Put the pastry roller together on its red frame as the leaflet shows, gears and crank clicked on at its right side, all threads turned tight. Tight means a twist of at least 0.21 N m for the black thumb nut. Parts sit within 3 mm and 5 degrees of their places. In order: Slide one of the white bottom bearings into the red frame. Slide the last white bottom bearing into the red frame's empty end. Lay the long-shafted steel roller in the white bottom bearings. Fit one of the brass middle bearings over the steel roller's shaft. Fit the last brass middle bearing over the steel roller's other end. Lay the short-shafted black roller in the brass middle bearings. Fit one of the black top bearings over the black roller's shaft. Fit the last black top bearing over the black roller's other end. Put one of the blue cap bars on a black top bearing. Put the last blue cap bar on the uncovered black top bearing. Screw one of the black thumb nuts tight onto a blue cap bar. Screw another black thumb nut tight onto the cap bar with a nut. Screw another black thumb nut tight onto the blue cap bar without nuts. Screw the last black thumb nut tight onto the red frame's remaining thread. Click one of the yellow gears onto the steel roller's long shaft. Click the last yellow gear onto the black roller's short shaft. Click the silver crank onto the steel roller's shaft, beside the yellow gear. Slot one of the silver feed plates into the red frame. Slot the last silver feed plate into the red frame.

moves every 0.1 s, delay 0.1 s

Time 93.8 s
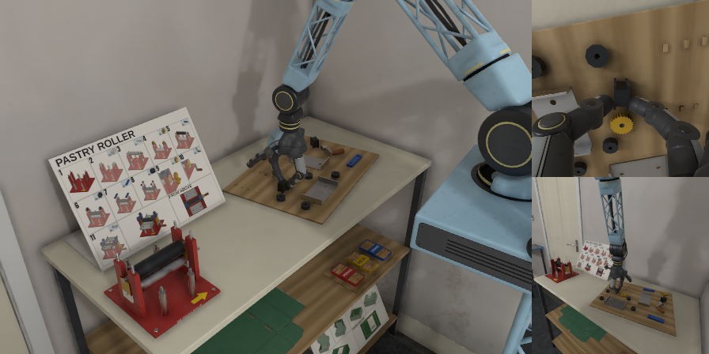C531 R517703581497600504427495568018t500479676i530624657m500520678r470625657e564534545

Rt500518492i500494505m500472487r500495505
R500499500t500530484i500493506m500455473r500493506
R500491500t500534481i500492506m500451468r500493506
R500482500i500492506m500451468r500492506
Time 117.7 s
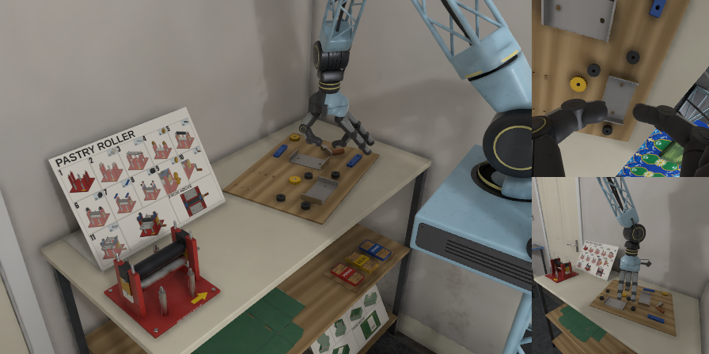C531 R549679592502600499595498468029t500473658i530625657m500525660r470624657e563519521

R537518543501510500500
R535524542501510501500
R534528539501510501500e512521541
R532531536500509501500
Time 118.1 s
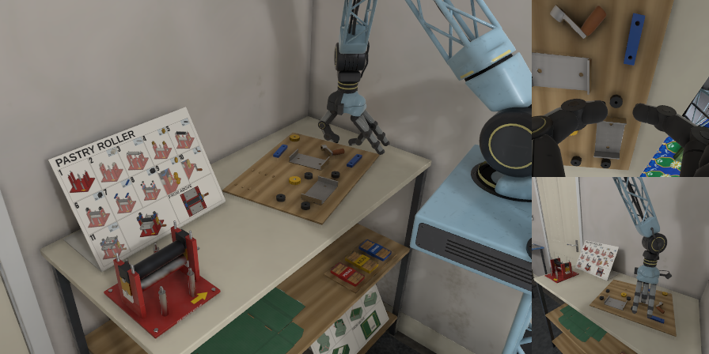C531 R565687609501600499589499455029t500473658i530625657m500525660r470624657e565526537

R527531531501507500500
R520525522501505500500
R512516513501504500500
R505508506
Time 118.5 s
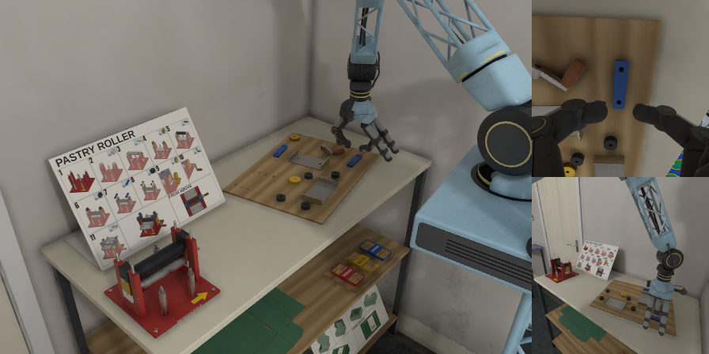C531 R575698621500600499584499446029t500473658i530625657m500525660r470624657e569536552

R501504502
R499501500
hold
hold
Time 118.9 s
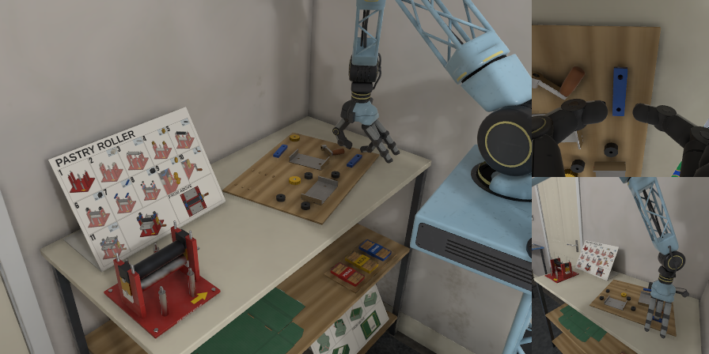C531 R576700622500600500584499445029t500473658i530625657m500525660r470624657e570538554

hold
R499501499
hold
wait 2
R501508500
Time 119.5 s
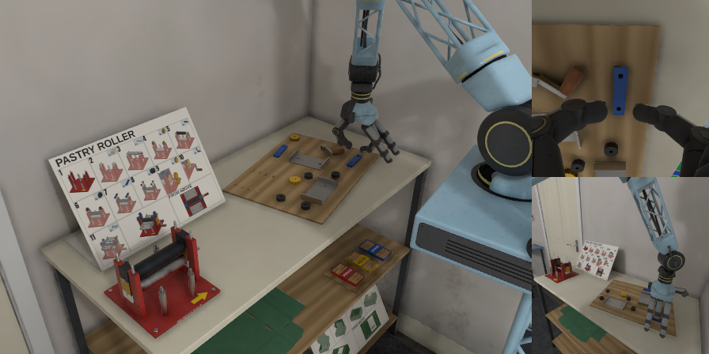C531 R576700622501600500584500445029t500473658i530625657m500525660r470624657e569538554

R501515500500500501500
R501519500
R501519500
R500517499501500500500
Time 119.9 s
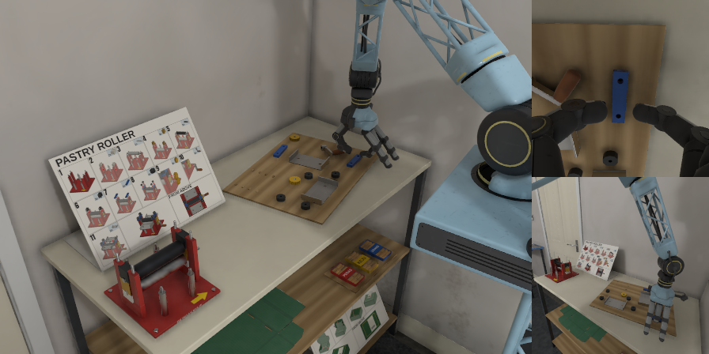C531 R576705622500600500584500445029t500473658i530625657m500525660r470624657e570540556

R499514500t500501500m500498500
R500509500t500504500m500495500
R501505500m500495500
Rt500504500m500495500
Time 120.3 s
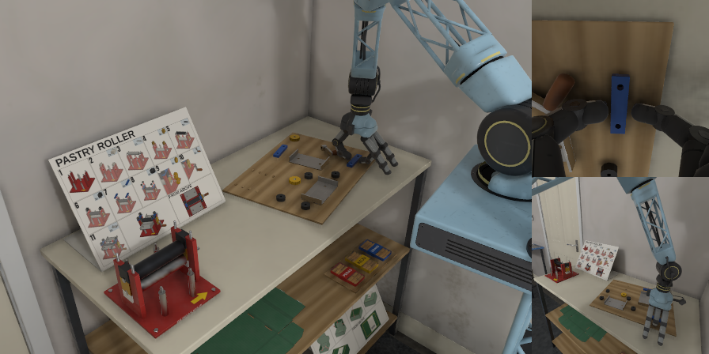C531 R576710622500600501584500445025t500474658i530625657m500522660r470624657e570544559

R500502500t500504500m500495500
Rm500495500
R500503500t500504500m500495500
Rt500501498m500497498
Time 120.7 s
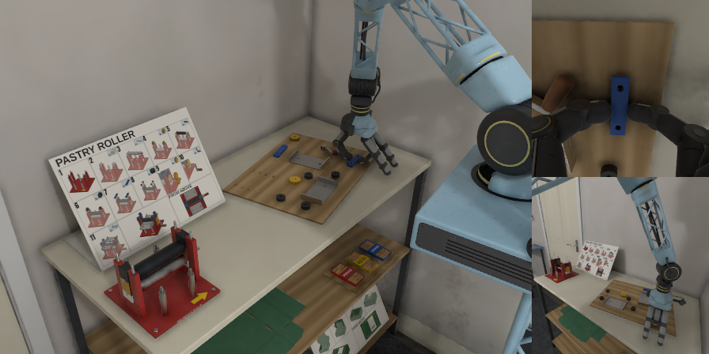C531 R576710622500600501584501445016t500478658i530625657m500517660r470624657e570544560

R500503499t500505496i500494505m500490494r500495504
Rt500510494i500493506m500483490r500493506
R500499500t500511494i500492506m500482490r500492506
R500491500t500512494i500492506m500481490r500492506
